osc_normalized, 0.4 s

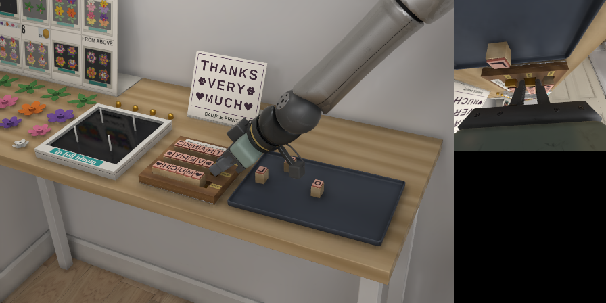R 683 -129 40, 72 -1 -70, 1 100 0, 21. Base. Camera 204 720 705, 40 -74 -55, -89 -45 -4

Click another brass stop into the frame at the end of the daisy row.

[-0.001, 0.000, -0.023, 0.000, 0.000, 0.000, 1.00, 0.000, 0.000, 0.000]
